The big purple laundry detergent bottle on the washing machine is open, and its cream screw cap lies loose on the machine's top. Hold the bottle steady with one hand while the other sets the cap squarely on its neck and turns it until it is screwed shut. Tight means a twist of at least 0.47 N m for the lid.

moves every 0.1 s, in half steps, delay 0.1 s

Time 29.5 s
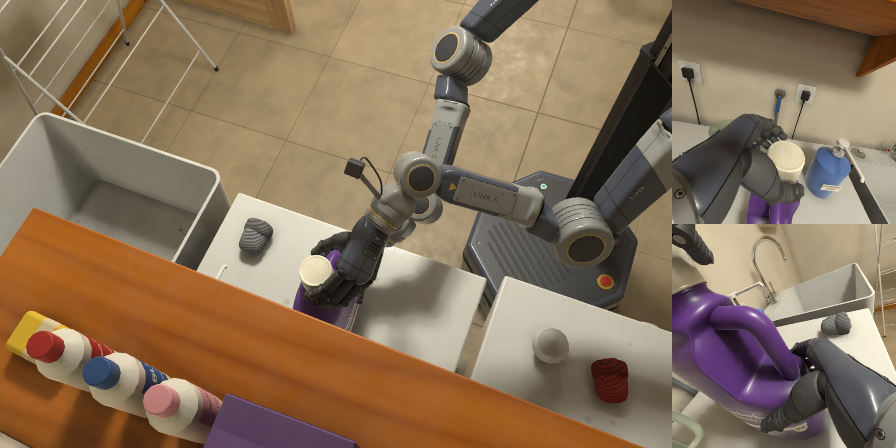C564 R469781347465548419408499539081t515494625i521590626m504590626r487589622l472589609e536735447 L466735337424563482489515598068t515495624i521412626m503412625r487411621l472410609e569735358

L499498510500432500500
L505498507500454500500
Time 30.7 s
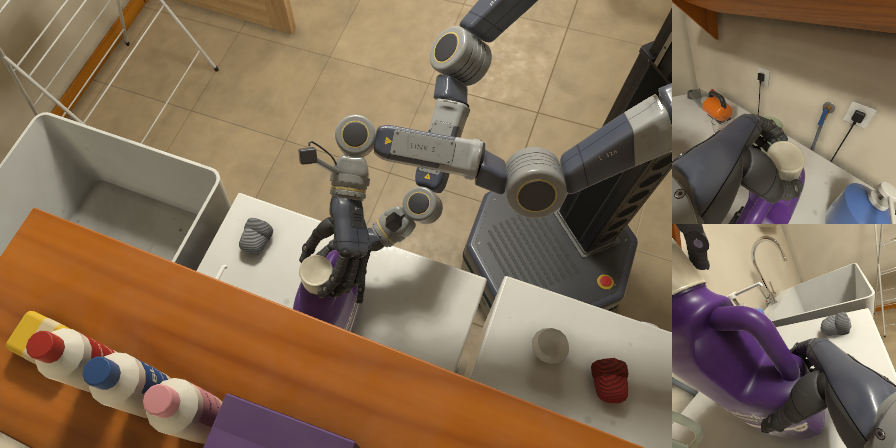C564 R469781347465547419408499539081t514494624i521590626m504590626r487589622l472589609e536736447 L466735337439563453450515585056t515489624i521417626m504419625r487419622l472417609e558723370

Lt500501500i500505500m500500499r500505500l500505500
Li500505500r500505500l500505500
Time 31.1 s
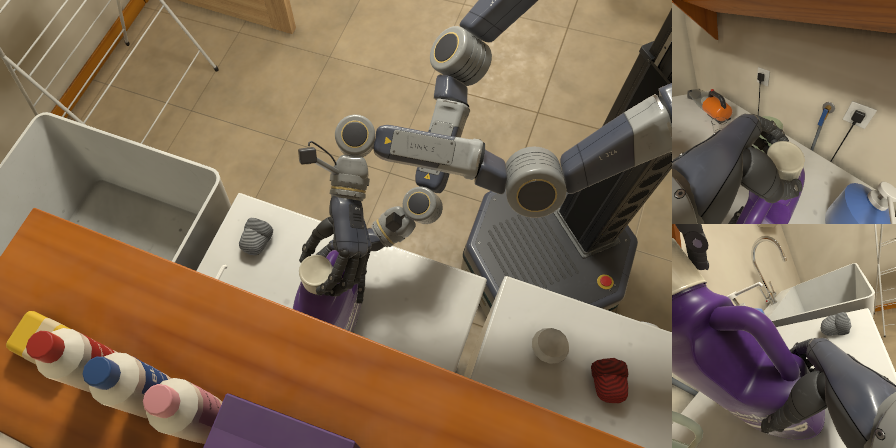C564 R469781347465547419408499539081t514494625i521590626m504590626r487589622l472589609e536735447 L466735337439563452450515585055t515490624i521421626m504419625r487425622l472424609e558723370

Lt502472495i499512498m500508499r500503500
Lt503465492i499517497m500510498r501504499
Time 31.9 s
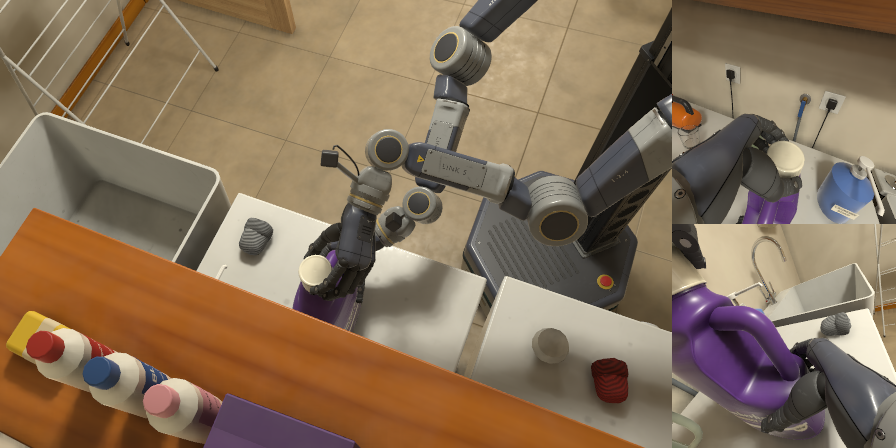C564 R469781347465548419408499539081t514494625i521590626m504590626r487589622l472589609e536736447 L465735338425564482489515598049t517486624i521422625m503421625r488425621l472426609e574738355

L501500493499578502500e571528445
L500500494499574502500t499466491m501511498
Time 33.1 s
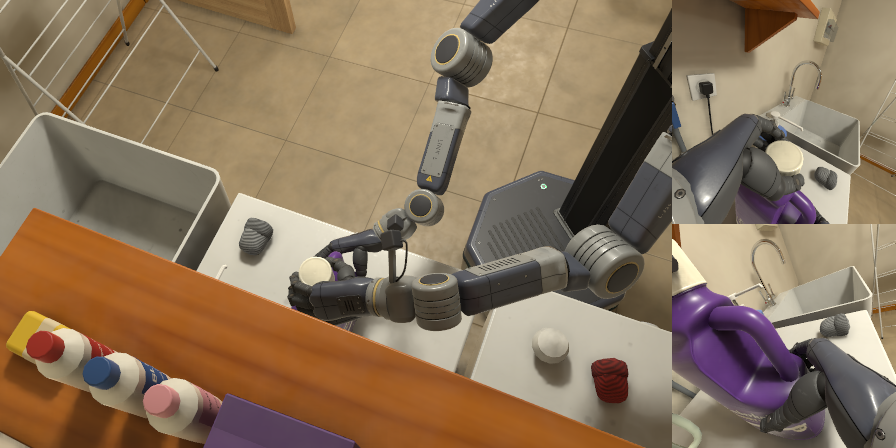C564 R468781347463548420409497541082t515493625i520590626m503590626r487589622l472589609e536735446 L465735338456563564588516544046t521485625i521424625m504423625r487426621l472426609e582733338

Lt489467490
R503498503500500500500 L503498503500500500500
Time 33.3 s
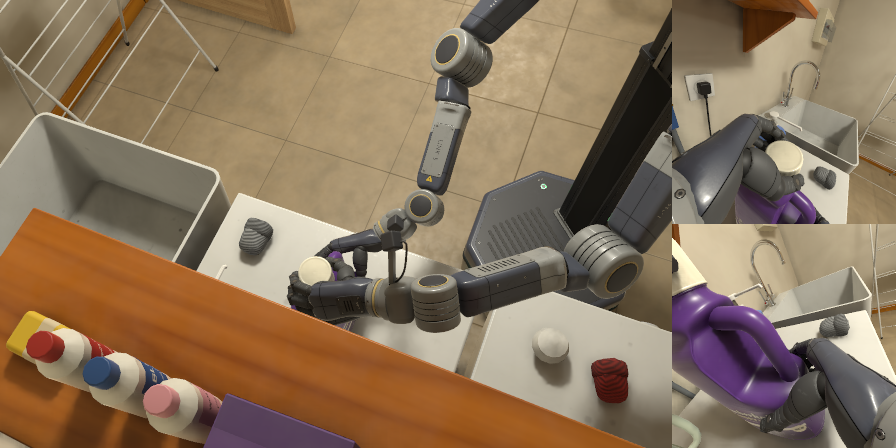C564 R468781347463548420409497541082t515493625i520590626m503590626r487589622l472589609e536735446 L465735338456563564588516544046t520485625i521424625m504423625r487426621l472426609e582733338

Rt500528503m501491500
Lt489467490r501505499
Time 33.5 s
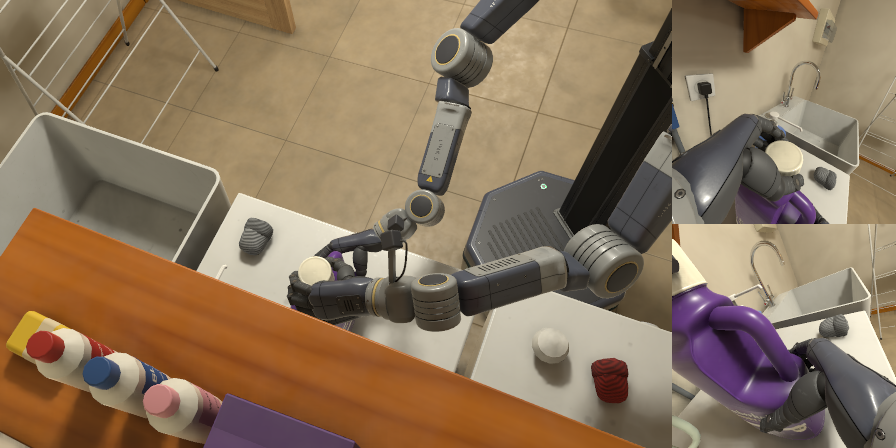C564 R469781347461548421410496542081t516494625i520590625m503590626r487588622l472589609e537735445 L465735339455564563587517546046t519485624i521424625m504423625r487426621l472426609e582734338

hold
Lt488467490
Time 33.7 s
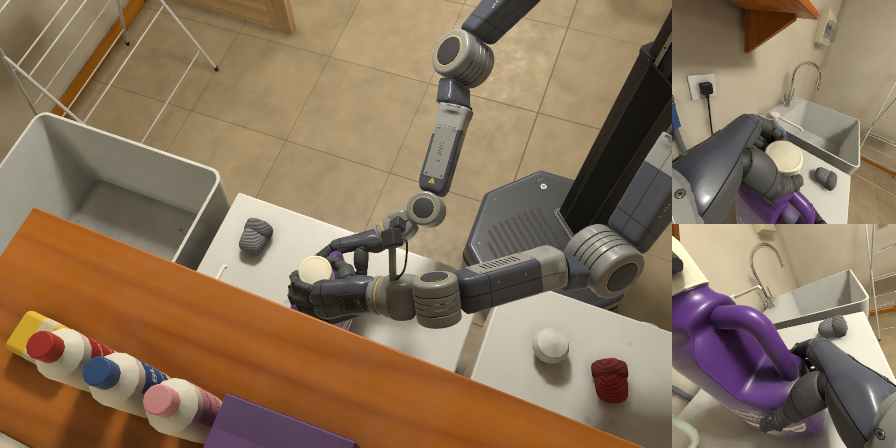C564 R469781347461548421409496542082t516494625i520591625m504590626r487589622l472589609e537735445 L465735338455564563588517545046t519485624i521424625m504423625r487426621l472426609e582734338

Rt499522503i500484500m500492500 Lt493473493i500512498m501508498r501504500
Rt500508502i500494501m500497500r500498500 L504496498500500500500t495490499i500505500m501503500r500502500
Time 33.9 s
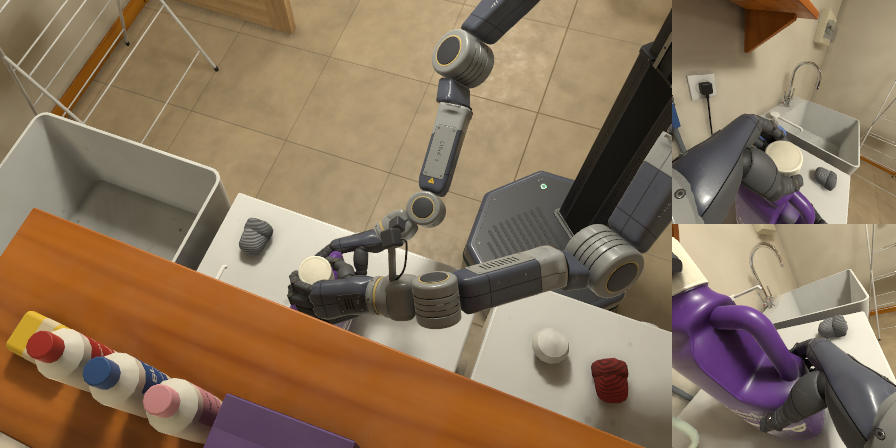C564 R468781347461548421409496542082t516494625i520591625m504590626r487589622l472589609e537735445 L465735339455564563588516545046t519485624i521424625m504423625r487426621l472426609e582733338

Rt500499500i500501500m500501500r500501500 L507494498500496500500t500501500i500499500m500499500r500499500l500499500
Rt501499500i500502500m500502500r500502500l500502499 L507494498501492498500t500502500i500498500m500498500r500498500l500498500
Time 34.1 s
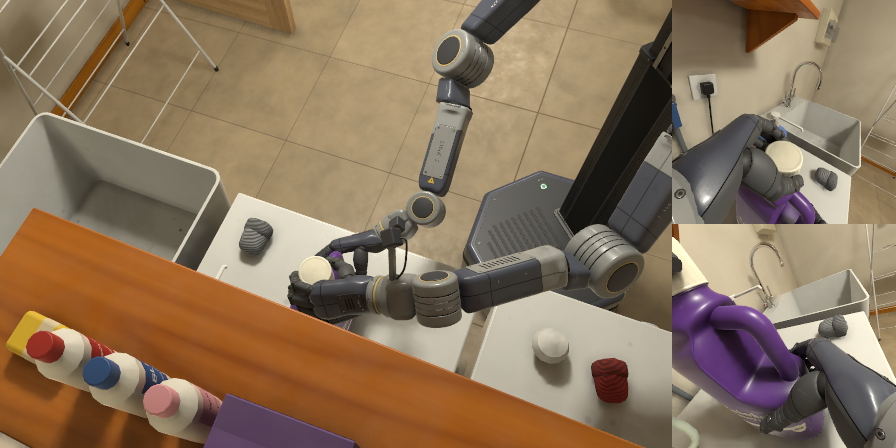C564 R469781347461548421409496542086t514491624i520592626m503592626r487590622l472589609e537735446 L465735338454564562587516547049t519487625i521423625m504422625r487425621l472426609e583734338

R502496504t501499500i500502500m500503500r500503500l500503499 L506492500501488498500t500502500i500497500m500497500r500497500l500496500
R503496508498496496500t502499500i500503500m500503500r500503500l500505498 L506476502500486500500t500503500i500496500m500496500r500496500l500495500
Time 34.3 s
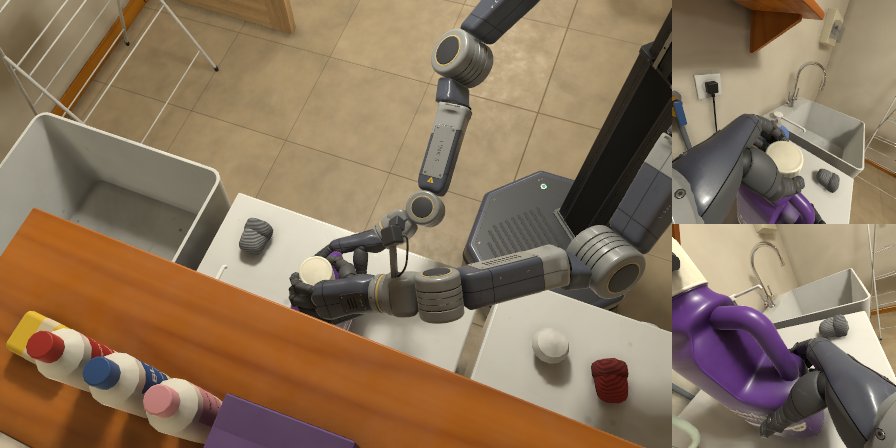C564 R468781347462548421409496541090t514489623i520594625m503593626r487592622l473589609e536735446 L465735338452564560584516551053t520488625i521421625m504420625r487424621l472424609e584735338

R507494517497496495500t502490495i500515497m500517498r500518499l499516493 L509456505500488500500t498510499i500489500m500490500r500488500l500486499
R515488532498496496500t501482490i500525491m501523494r501521495l499522487 L519436509500486500500t497518499i500481499m500485501r500482501l500481497
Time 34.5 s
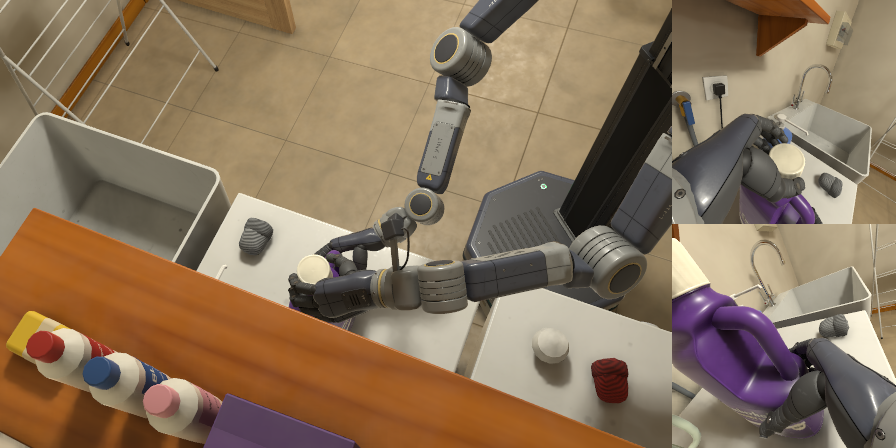C564 R469781348464547420408499540096t516487623i520599625m503599626r487598622l472594607e536737449 L466730338449564558582516555060t519491625i521416625m504416625r487419622l472418609e584735338

R522480548t501479487i500521490m501526488r500526489l499524484e505538562 L531424513500484500500t497515499m500484500r500482500l500483496
R526476559t498488492m500515490r500515491e515544571 L548428518500482500500t497508500i500492500m500491500
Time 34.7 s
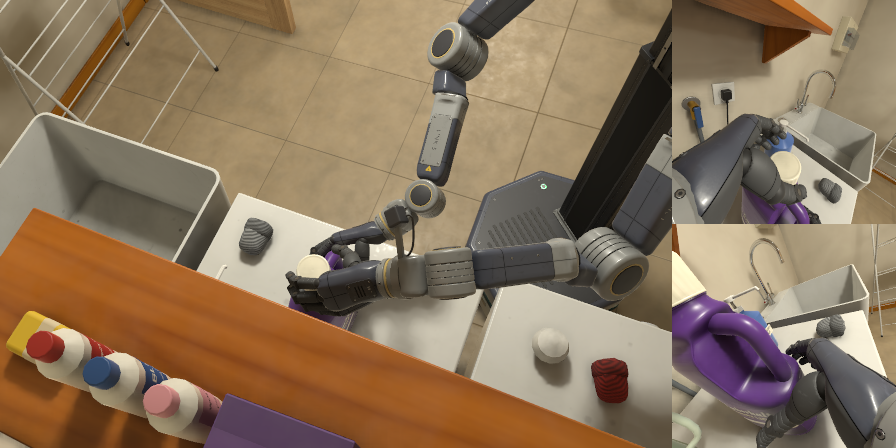C564 R471779353465548419408499539096t516473615i520617618m504617620r488614617l472610598e536741456 L469722338445564554578516561086t517504624i521402625m504405626r487406622l472404607e585735337

R528472566500500500500t498497498i501505495m500506495r500509494 L563440522500482500500
R529472565t498501501m500501499l500503497 L565460522500484500500
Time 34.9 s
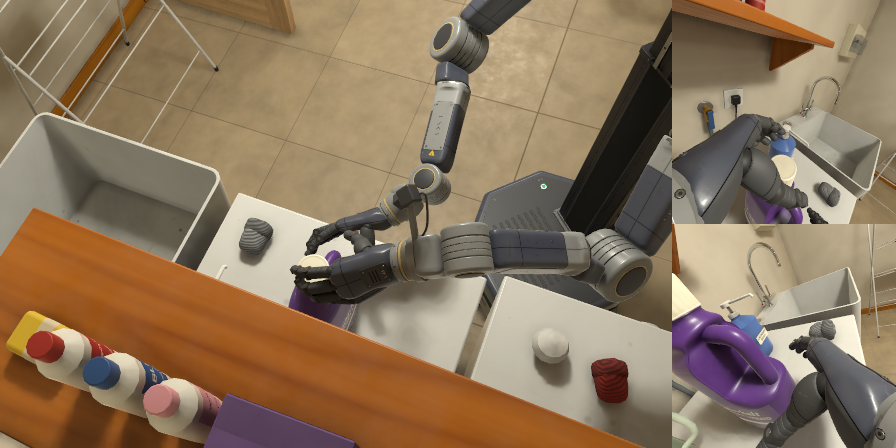C564 R474776360465548420408499539096t515469612i521620615m504623615r487622612l471618592e538745465 L475716340441563550573516566090t515506624i521401625m504401625r487402622l472401605e587737337

R527474558 L560476520500486500500t500499500
R520480544t501501500l500501499 L547490516500490500500t500499500e520516501
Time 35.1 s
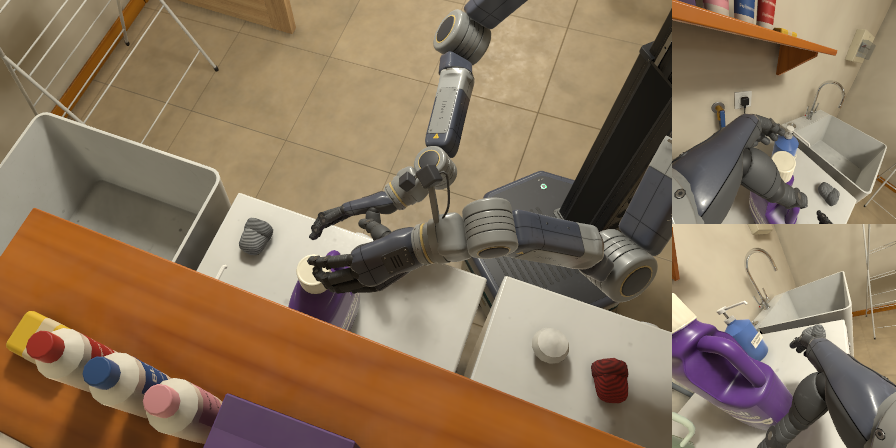C564 R477773366465548420408499539096t514470613i521622613m504623615r488623611l472618591e541749472 L482713342438563546569516570089t515506624i521401625m504401625r487401622l472401605e590739338

R515486532t501501500 L534496513500494500500e516510500
R508494518 L519498506
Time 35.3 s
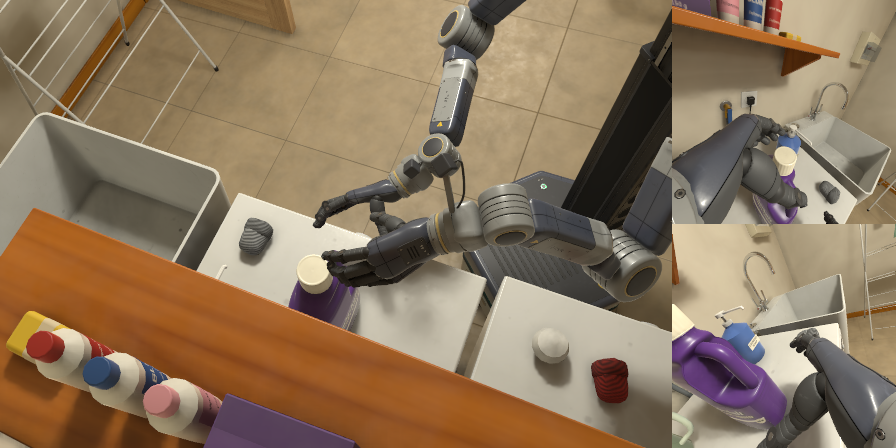C564 R478772370465548419408499539096t515470613i521622613m504623615r488623611l471619591e542750475 L485712343437563545567516572089t515505624i521401625m504401625r487401622l472401605e592741338

L507500504501500498500
hold
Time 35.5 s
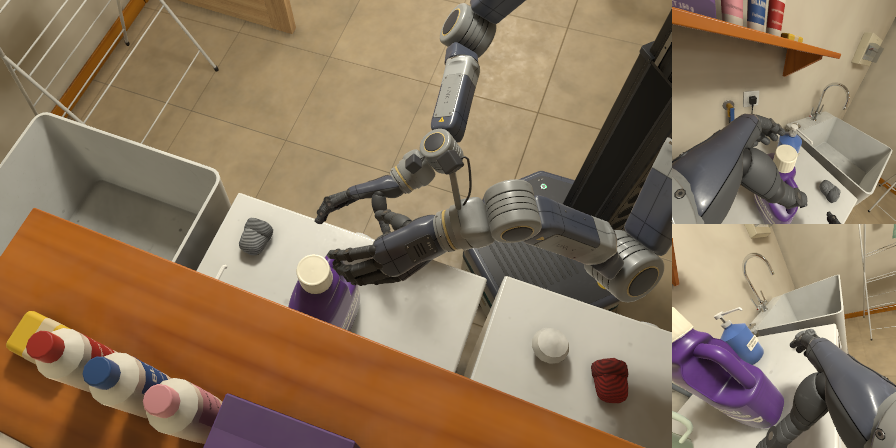C564 R479772371465548419408499539096t515471613i521622613m504623615r488623611l471619590e543751476 L486712344437563545567516573089t515505624i521401625m504401625r487401622l472401605e592741338

hold
hold
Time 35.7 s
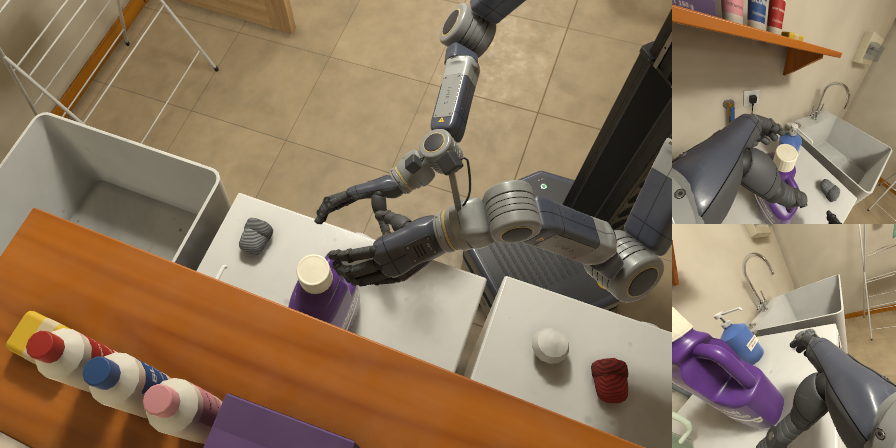C564 R479772370465548419408499539096t515471613i521622613m504623615r488623611l471619590e543751476 L486712344437563545567515572089t515505624i521401625m504401625r487401622l472401605e592741338

hold
hold
L502496504
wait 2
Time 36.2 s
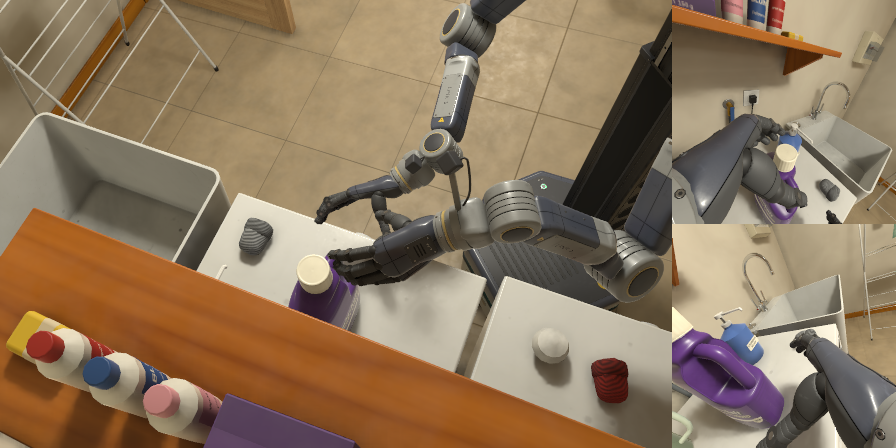C564 R479772370465548419408499539096t515471613i521622613m504623615r488623611l471619590e543751476 L486712344437563545567515572089t515505624i521401625m504401625r487401622l472401605e592741338

hold
hold
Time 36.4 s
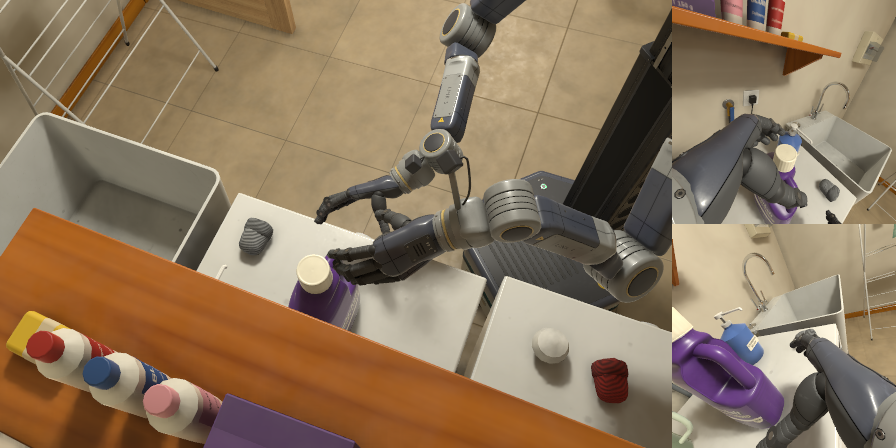C564 R479772370465548419408499539096t515471613i521622613m504623615r488623611l471619590e543751476 L486712344437563545567515572089t515505624i521401625m504401625r487401622l472401605e592741338

hold
hold
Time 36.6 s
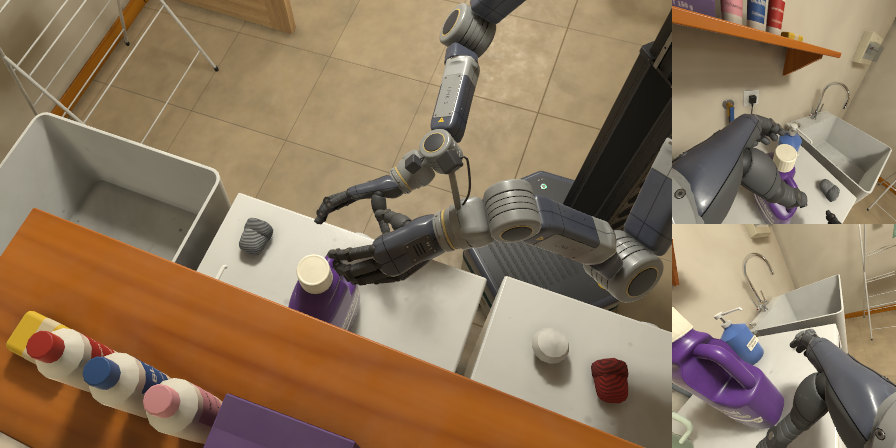C564 R479772370465548419408499539096t515471613i521622613m504623615r488623611l471619590e543751476 L486712344437563545567515572089t515505624i521401625m504401625r487401622l472401605e592741338

hold
hold
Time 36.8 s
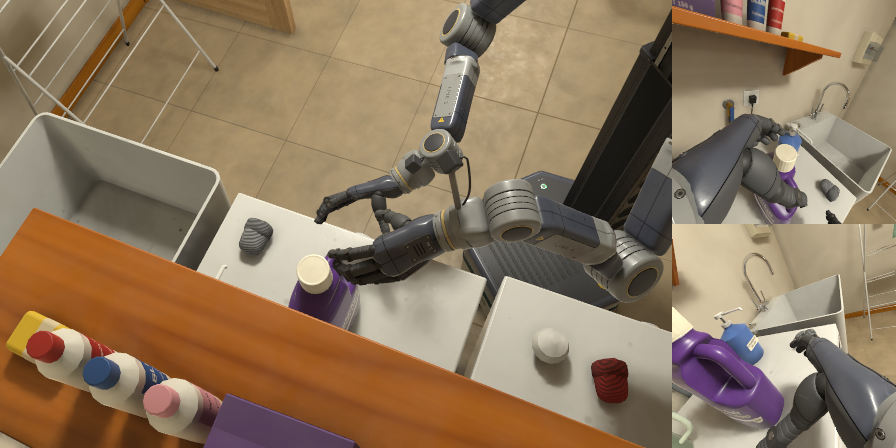C564 R479772370465548419408499539096t515471613i521622613m504623615r488623611l471619590e543751476 L486712344437563545567515572089t515505624i521401625m504401625r487401622l472401605e592741338

hold
hold
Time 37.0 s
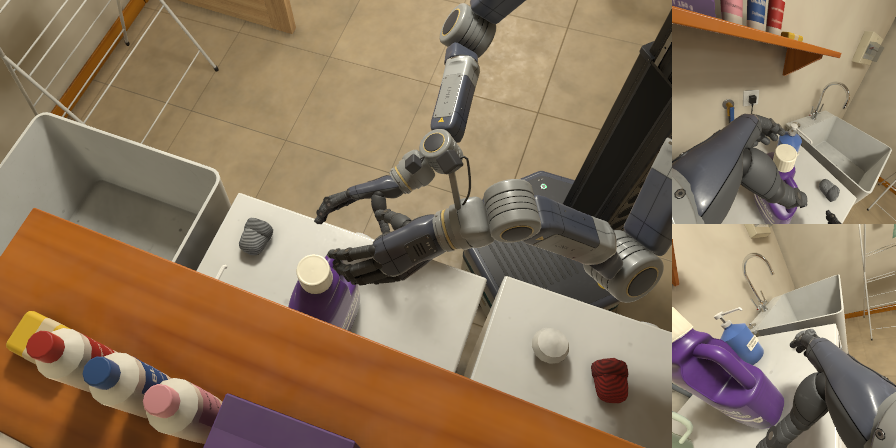C564 R479772370465548419408499539096t515471613i521622613m504623615r488623611l471619590e543751476 L486712344437563545567515572089t515505624i521401625m504401625r487401622l472401605e592741338

done
